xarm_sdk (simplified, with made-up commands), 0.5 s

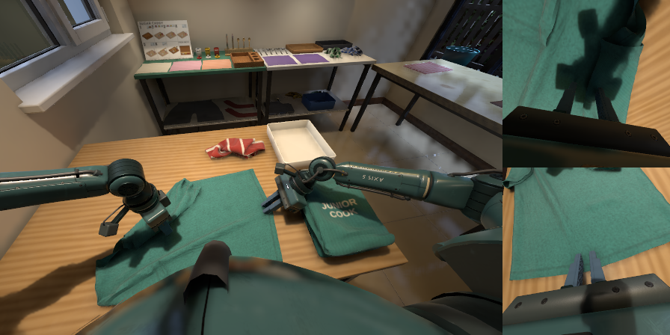R 398 -114 818, 0 68 -74, 100 0 0, 13. L 385 192 828, 0 0 -100, 79 61 0, 36. Base. Head -10 46. Camera 108 -14 1312, 68 -12 -72, -17 -99 0
right.set_servo_cartesian([397.6, -113.6, 817.5, 179.8, -42.6, 90.0])
right.set_gripper_position(104)
left.set_servo_cartesian([384.7, 192.4, 827.9, -179.8, 0.1, 127.8])
left.set_gripper_position(279)
base.move(0.0, 0.0, 0.0)
head.move(-9.9, 46.1)

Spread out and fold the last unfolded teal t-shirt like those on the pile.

right.set_servo_cartesian([396.8, -114.9, 811.9, 180.2, -41.9, 89.7])
left.set_servo_cartesian([385.2, 192.2, 816.3, -179.8, 0.1, 127.8])
base.move(-0.1, 0.0, 0.0)
